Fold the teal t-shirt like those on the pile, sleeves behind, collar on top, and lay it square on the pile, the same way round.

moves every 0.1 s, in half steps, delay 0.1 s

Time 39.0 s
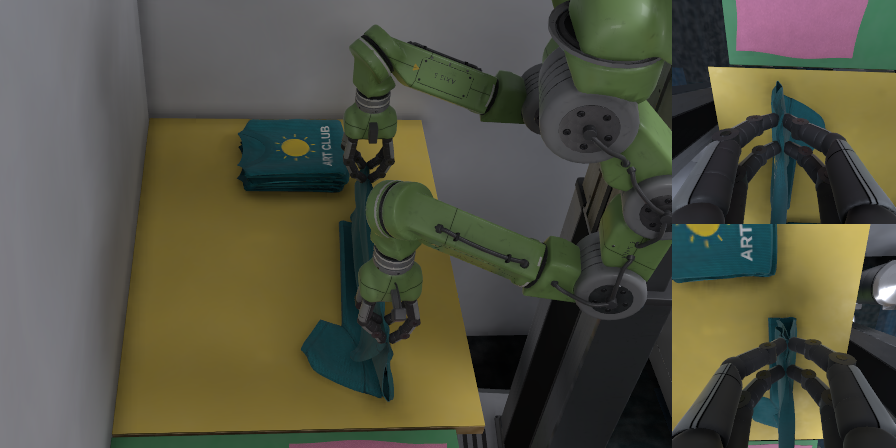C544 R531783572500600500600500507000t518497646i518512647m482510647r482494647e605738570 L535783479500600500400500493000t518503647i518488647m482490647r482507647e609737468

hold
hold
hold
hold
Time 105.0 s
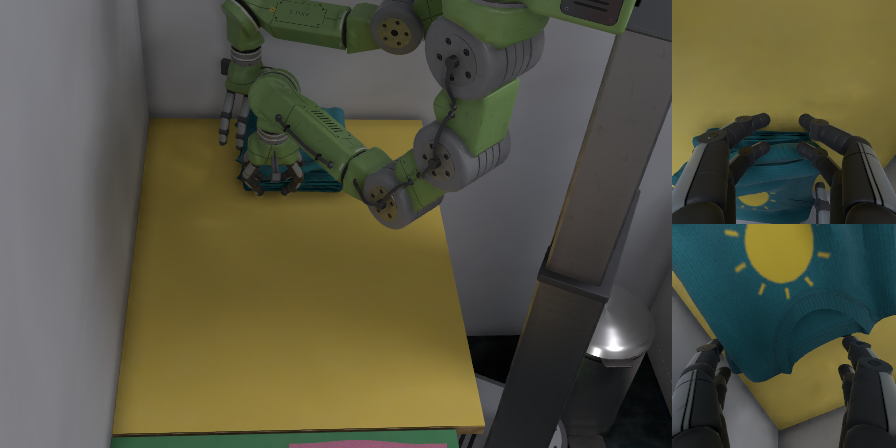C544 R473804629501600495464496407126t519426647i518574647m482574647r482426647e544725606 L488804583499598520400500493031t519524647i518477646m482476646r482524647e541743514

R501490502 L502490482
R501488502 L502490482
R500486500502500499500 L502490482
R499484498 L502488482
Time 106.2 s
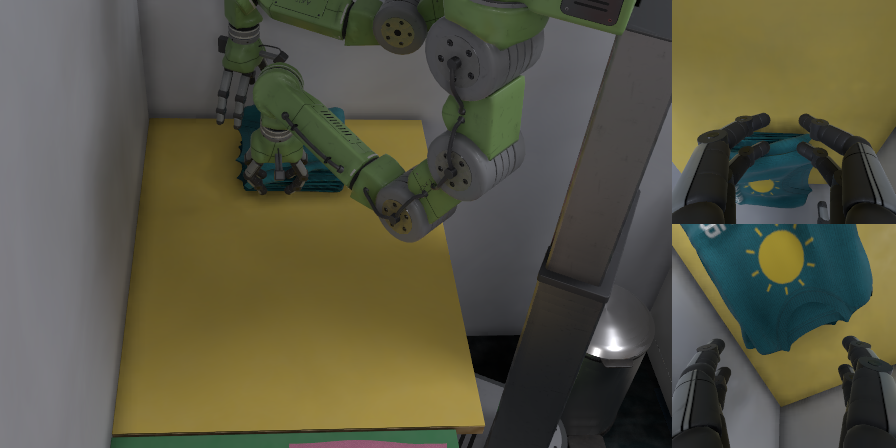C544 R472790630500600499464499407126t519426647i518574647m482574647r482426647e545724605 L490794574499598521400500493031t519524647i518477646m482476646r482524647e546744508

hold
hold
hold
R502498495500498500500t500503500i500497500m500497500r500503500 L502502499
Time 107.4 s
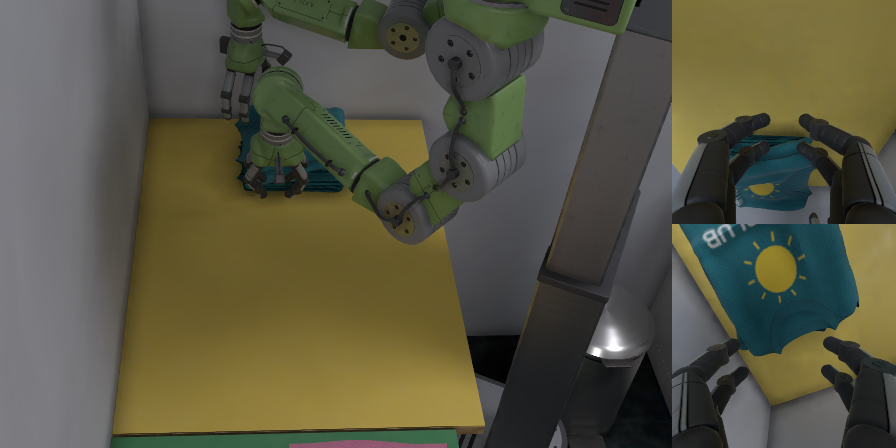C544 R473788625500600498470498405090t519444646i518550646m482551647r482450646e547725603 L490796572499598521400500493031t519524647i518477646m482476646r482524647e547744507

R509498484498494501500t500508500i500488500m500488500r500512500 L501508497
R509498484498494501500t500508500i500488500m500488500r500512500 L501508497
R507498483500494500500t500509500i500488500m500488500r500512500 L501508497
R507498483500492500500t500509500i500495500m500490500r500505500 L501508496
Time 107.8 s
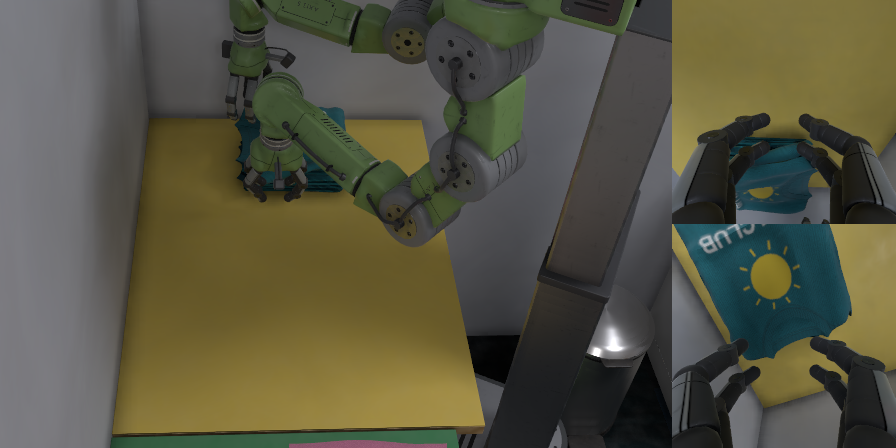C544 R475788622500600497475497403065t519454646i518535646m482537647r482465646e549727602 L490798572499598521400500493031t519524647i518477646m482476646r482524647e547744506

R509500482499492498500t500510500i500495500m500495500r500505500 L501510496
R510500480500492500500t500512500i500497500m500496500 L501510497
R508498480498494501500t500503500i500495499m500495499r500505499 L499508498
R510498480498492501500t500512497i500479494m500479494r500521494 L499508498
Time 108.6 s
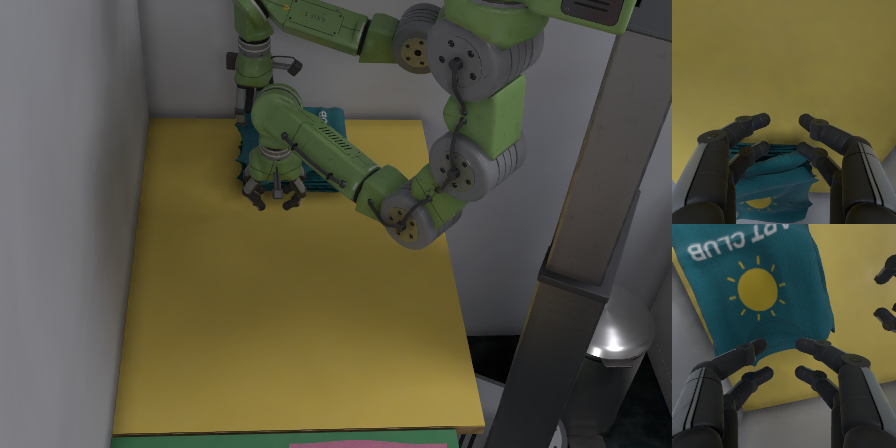C544 R478788614501600497486497401029t519475645i518520644m482519645r482480644e553729598 L489802571498597522400500493031t519524647i518477646m482476646r482524647e548745505

R510506480500492500500 L499510498
R510506480500492500500 L499510498
R510506480500492500500 L501508497502500499500
R510508480500494500500 L502508499
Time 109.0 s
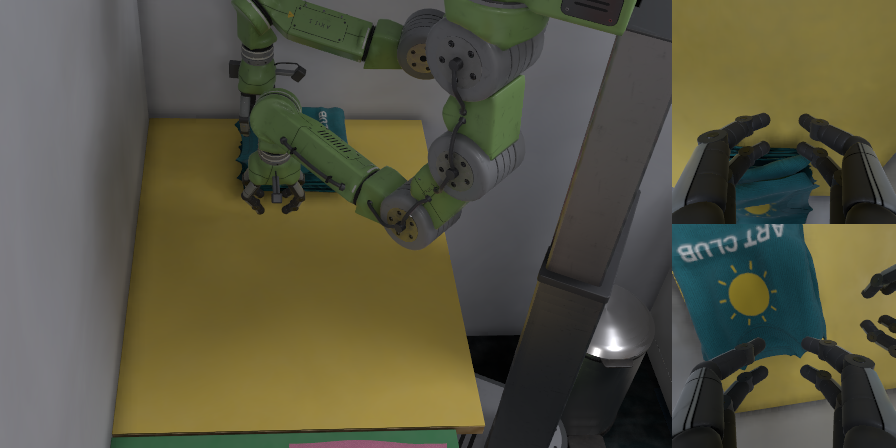C544 R480790609501600497493497400039t519472646i518528647m482527647r482472647e555730596 L489805571498597523400500493031t519524647i518477646m482476646r482524647e548745505

R510510480500494500500 L502510499
R511510482500492500500 L500508500
R511510482500492500500 L499508498
R509510482499494503500 L499508498
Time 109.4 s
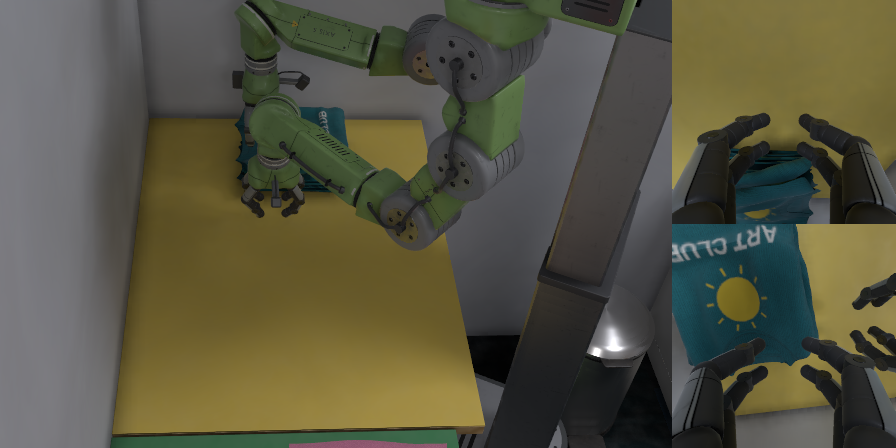C544 R482792605501600497498497400040t519472646i518528647m482527647r482472647e557732594 L489807571499597523400500493031t519524647i518477646m482476646r482524647e548745505

R509510482499494503500 L502508499
R509510482500494500500 L502506499
R509510484500494500500 L502506499
R508510487500494500500 L500506500
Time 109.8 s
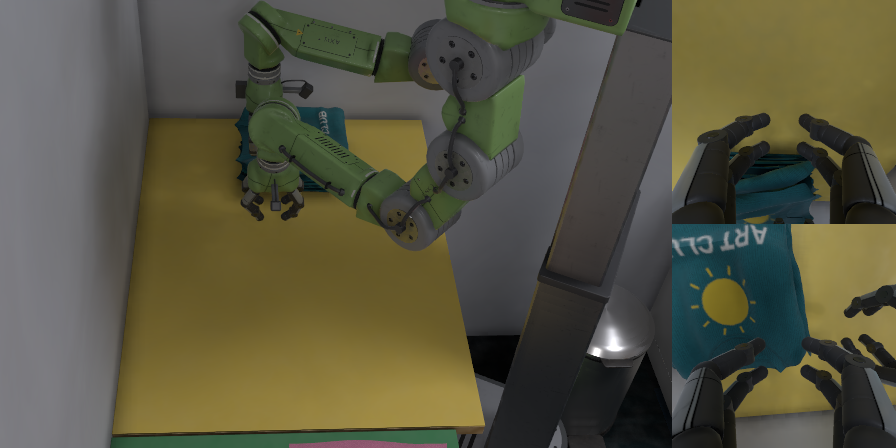C544 R483794602500600497503497400040t519472646i518528647m482527647r482472647e559734593 L489809571499597523400500493031t519524647i518477646m482476646r482524647e548746505

R508508487500494500500 L500504500
R508508487500496500500 L502504499503500501500
R507506489500496500500 L502504499
R504502492 L501502497500500500500
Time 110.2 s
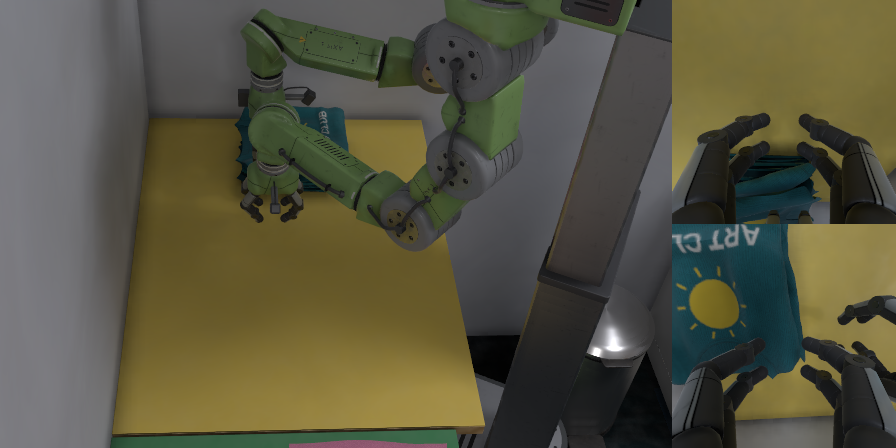C544 R485797599501600497506497400040t519472646i518528647m482527647r482472647e561735592 L489810571498597524400500493031t519524647i518477646m482476646r482524647e548746505

R501500497
hold
hold
hold
hold
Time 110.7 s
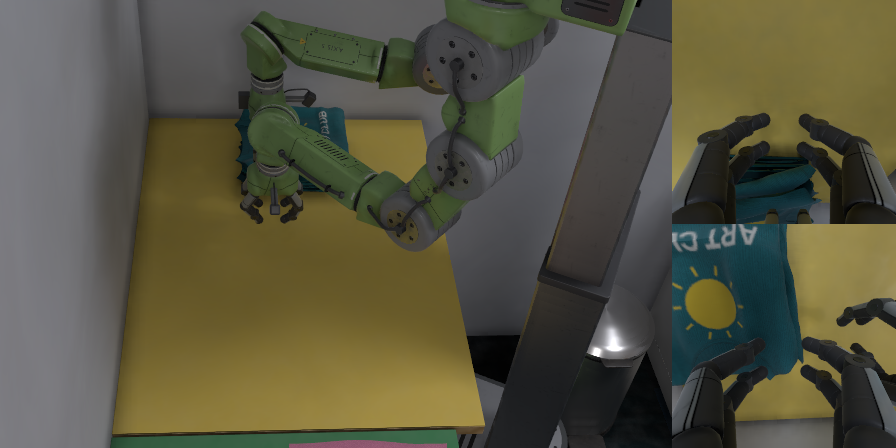C544 R485797598501600497507497400040t519472646i518528647m482527647r482472647e561735591 L488810571499597524400500493031t519524647i518477646m482476646r482524647e548746505

R504502499
R504506499498500501500
R506510500
R505512502498500501500
R506516500
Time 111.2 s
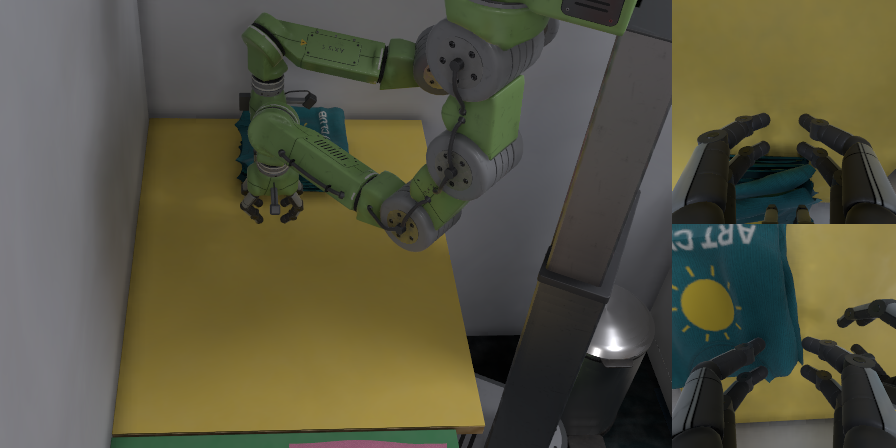C544 R485798598501600496507496400040t519472646i518528647m482527647r482472647e562735591 L488810571499597524400500493031t519524647i518477646m482476646r482524647e548746505

R506516500498500501500
R506514500497500499500
R504512501
R504510501498500501500
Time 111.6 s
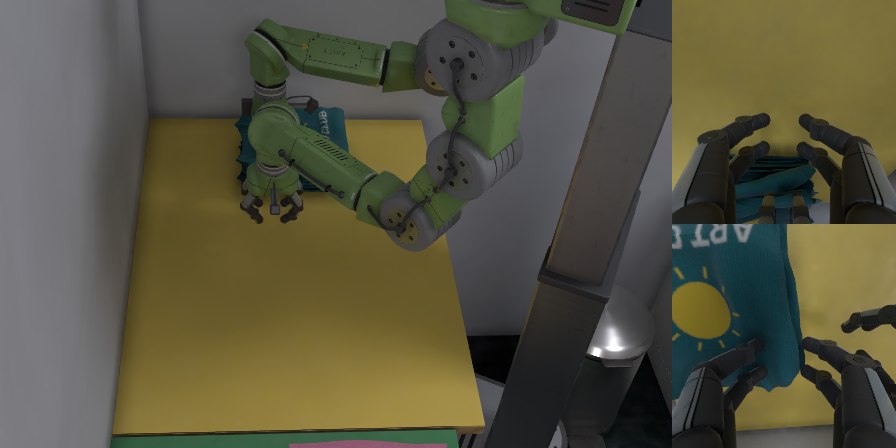C544 R486802599501600494507494400040t519472646i518528647m482527647r482472647e562736592 L488810571499597524400500493031t519524647i518477646m482476646r482524647e548746505

R504508501
R506508500
hold
hold
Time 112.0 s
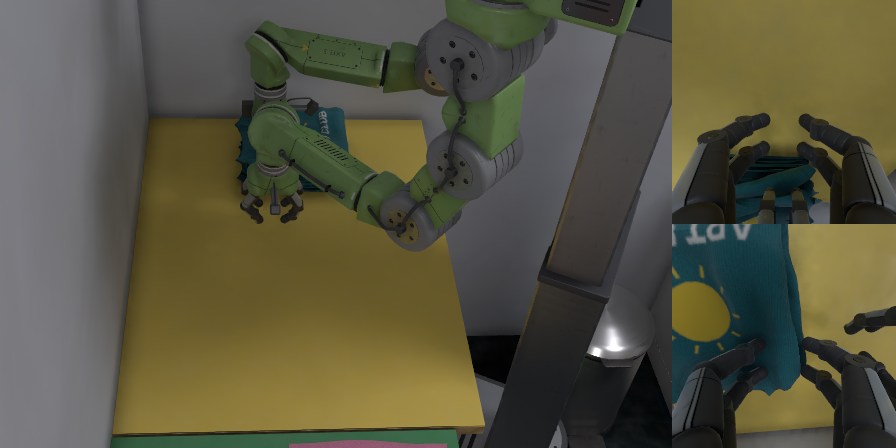C544 R486803599500600494507494400039t519473646i518528647m482527647r482473646e562736592 L489810571499597524400500493031t519524647i518477646m482476646r482524647e548746505

R504506499t500501501i500497500m500497500r500502500
Rt500504501i500495500m500494500r500504500
Ri500495500
Rt500505500i500495500m500494500r500504500
Rt500506500i500495500m500494500r500504500
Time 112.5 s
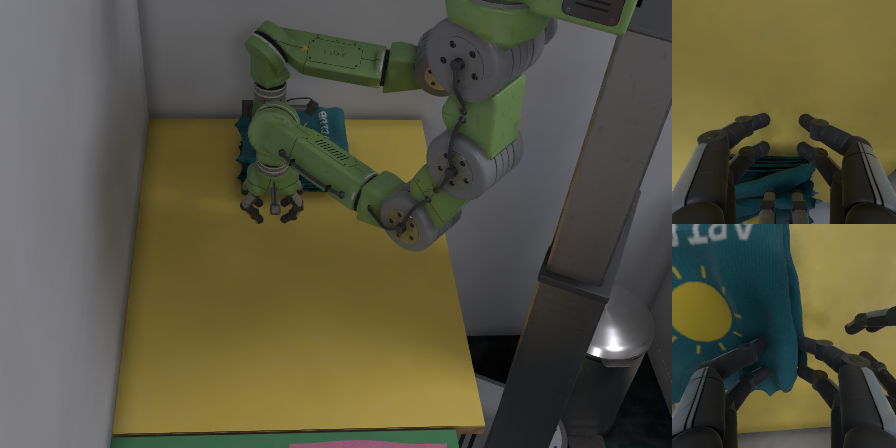C544 R486803599501600494507494400032t518475647i518523647m482522647r482476646e562736592 L488810571499597524400500493031t519524647i518477646m482476646r482524647e548746505

Ri500495500m500494500r500504500
Rt500505500i500495500m500494500r500504500
Rt500505500i500495500m500494500r500504500
Rt500505500i500495500m500494500r500505500
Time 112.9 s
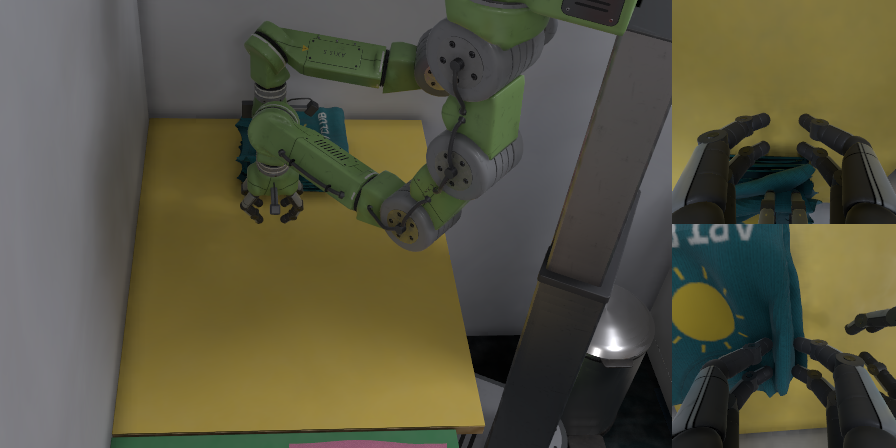C544 R486803599501600494507494400021t518481647i518518647m482515647r482479646e562736592 L488810571499597524400500493031t519524647i518477646m482476646r482524647e548746505

Rt500505500i500495500m500494500
Rt500506500i500495500m500494500r500505500
Rt500506500i500495500m500494500r500505500
Rt500501500i500494500m500494500r500505500
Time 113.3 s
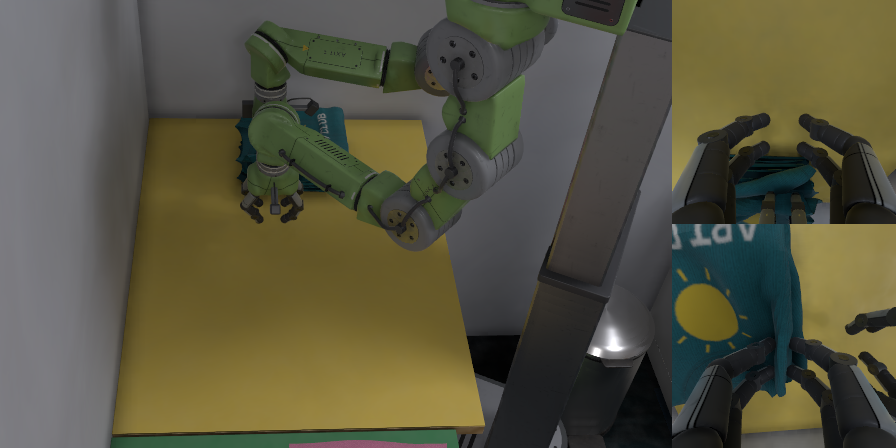C544 R486803599501600494507494400011t518485647i518512647m482508647r482483647e562736592 L489810571499597524400500493031t519524647i518477646m482476646r482524647e548746505

Rt500500499i500494499m500493499r500505500
Ri500494499m500493499r500506500
Ri500494499
Ri500494500r500502499
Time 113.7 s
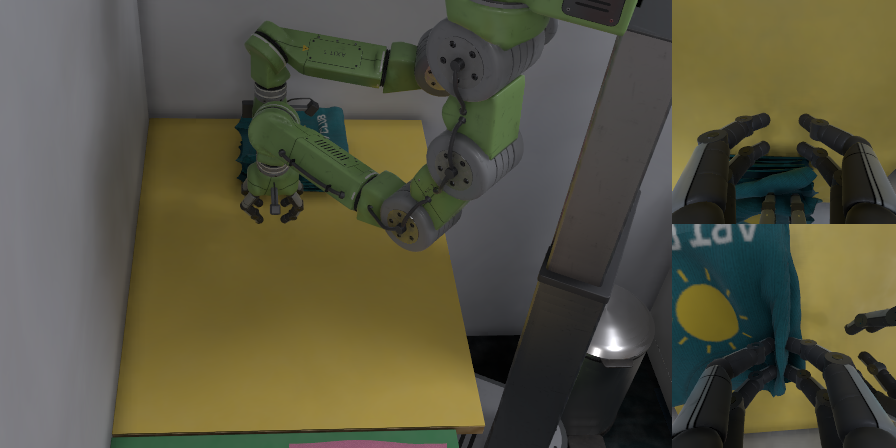C544 R486803599501600494507494400007t518484647i518507647m482504648r482485648e562736592 L489810571499597524400500493031t519524647i518477646m482476646r482524647e548746505

Ri500494500
Ri500498499r500504498
Rt500513495i500482490m500480489r500522491
Rt500525488i500468477m500465476r500537480
Rt500532481i500460466m500457463r500546468
Rr500545469
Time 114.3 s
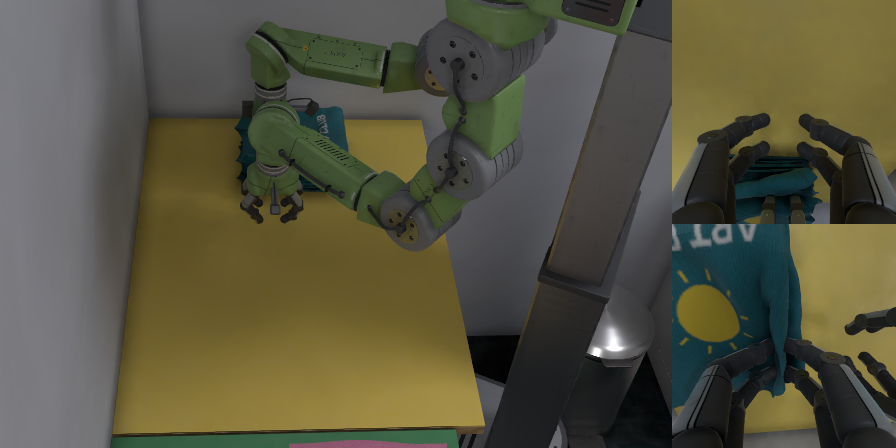C544 R486803599500600494507494400000t518487646i518503646m482503647r482486647e562736592 L488810571499597524400500493031t519524647i518477646m482476646r482524647e548746505

Rt500530482i500461467m500457464
hold
Ri500461468
hold
hold
R504502499
hold
R504504499
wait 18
R504498501498502501500
R505494502498504501500
R504490507498504501500
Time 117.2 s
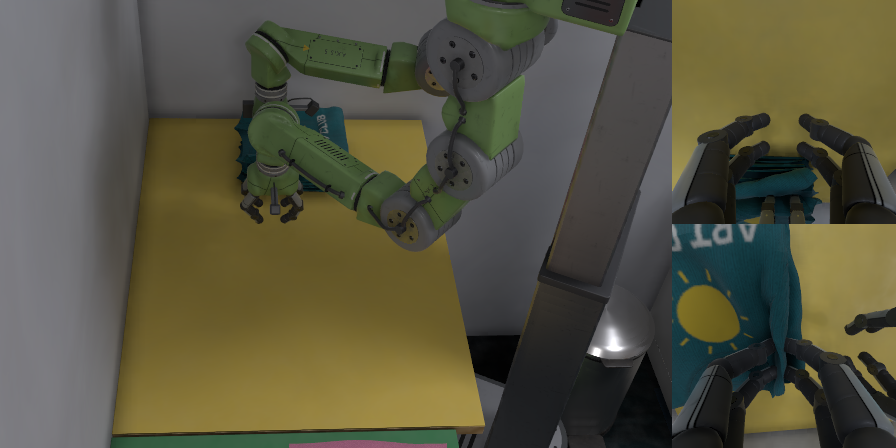C544 R486803599500600493507493400000t518487646i518503646m482503647r482486647e563737592 L488810571499597524400500493031t519524647i518477646m482476646r482524647e548746505

R505486509498506501500
R505484509497506503500
R503482509497506503500
R506482513497508503500
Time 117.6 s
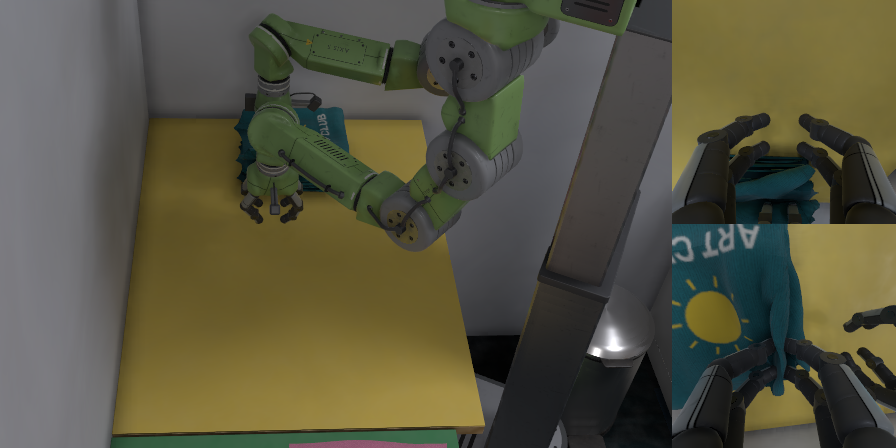C544 R487800601498600491503491400000t518487646i518503646m482503647r482486647e564737593 L488810571499597524400500493031t519524647i518477646m482476646r482524647e548746505

R507482515497510503500
R507480515497510503500
R507480514497508503500
R510482518497510503500
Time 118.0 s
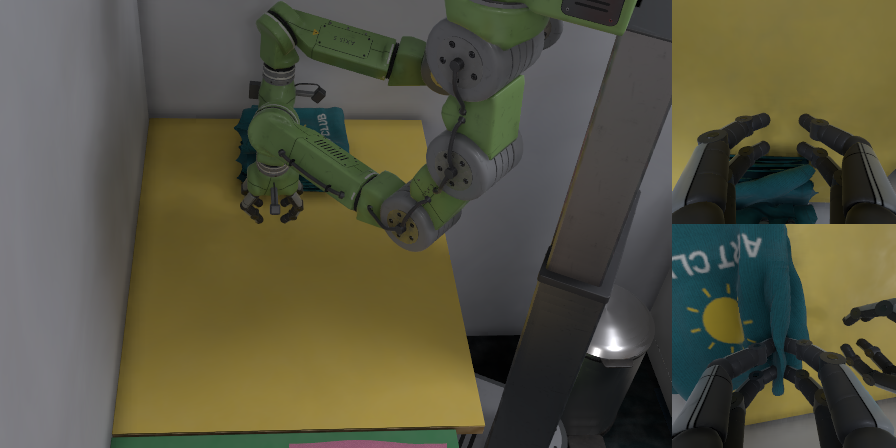C544 R488797604496599489497489401000t518487646i518503646m482503647r482486647e566737594 L488810571499597524400500493031t519524647i518477646m482476646r482524647e548746505

R511482520496510501500
R511482520494510502500
R511482520495512504500
R513484521497512503500
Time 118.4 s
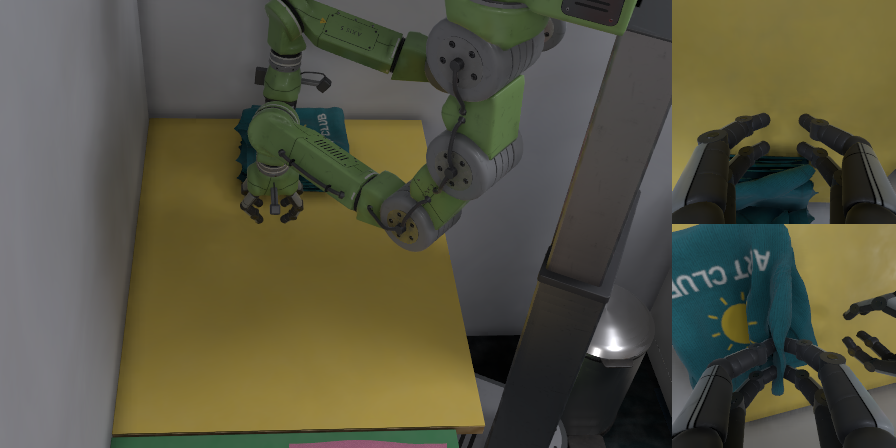C544 R490793608493599486490485402000t518487646i518503646m482503647r482486647e568737595 L488810571499597524400500493031t519524647i518477646m482476646r482524647e548746505

R513484521496510501500
R511484520494510502500
R510486518496510501500
R512490517496508501500
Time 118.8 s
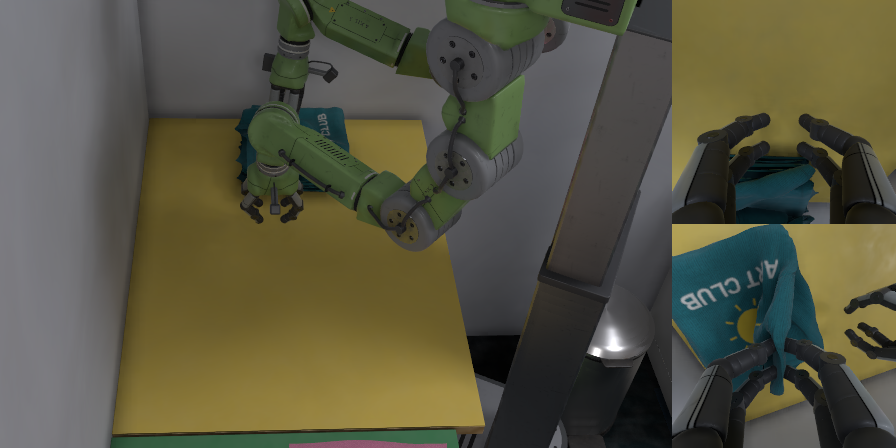C544 R492789613489598483482482403000t518487646i518503646m482503647r482486647e571737597 L488810571499597524400500493031t519524647i518477646m482476646r482524647e548746505

R511492513496506501500
R506494506498504501500
hold
hold
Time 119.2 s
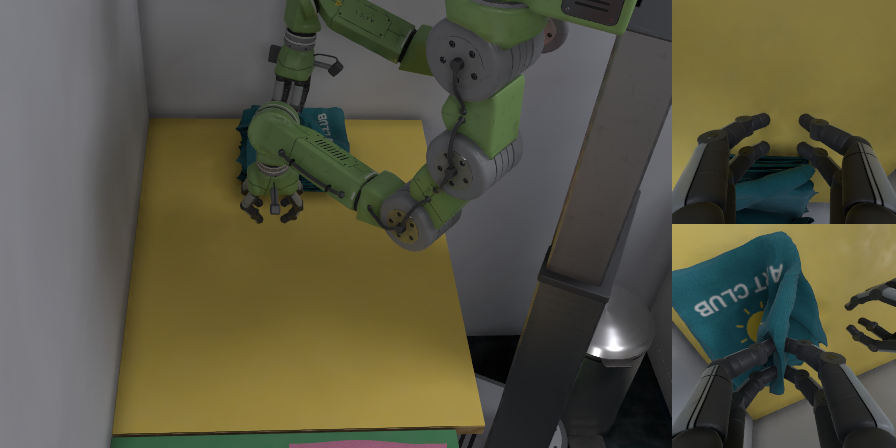C544 R494788615488598482477479405000t518487646i518503646m482503647r482486647e572737598 L488810571499597524400500493031t519524647i518477646m482476646r482524647e548746505

L500506506498500501500
R502498499 L500512513
L501514515496500499500
L501514515496500499500
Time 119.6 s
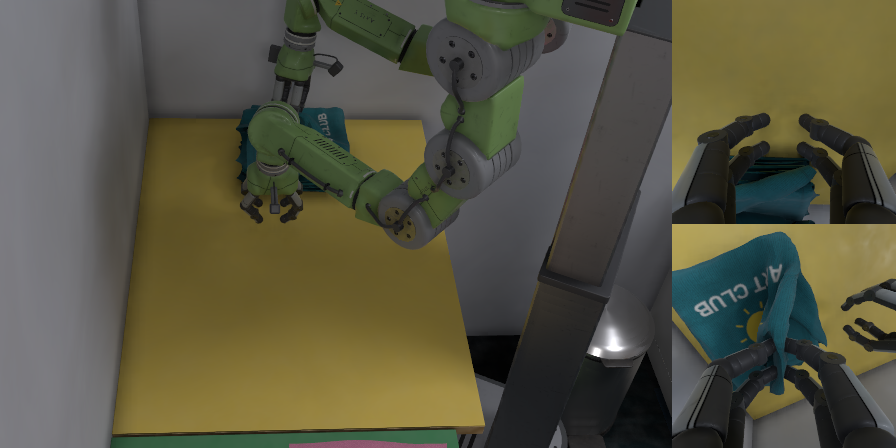C544 R494788615488598482477479405000t518487646i518503646m482503647r482486647e572737598 L488812572498597523400500493031t519524647i518477646m482476646r482524647e547746506

L500512513
R502498499 L500510513498500501500
R502498499 L500508513496500501500
L500508513
